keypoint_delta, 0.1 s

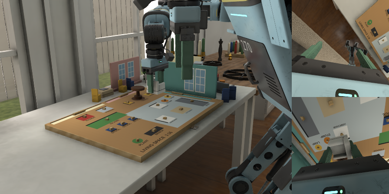R 30 307 1104, 1 100 1, -63 1 -77, 51. L 74 124 600, 0 100 -1, 0 1 100, 110. Base. Camera 393, -1 30 95, 100 3 0

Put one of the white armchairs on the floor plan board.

R508510452492500490506499504 L500500500500500500500500500 B500500500
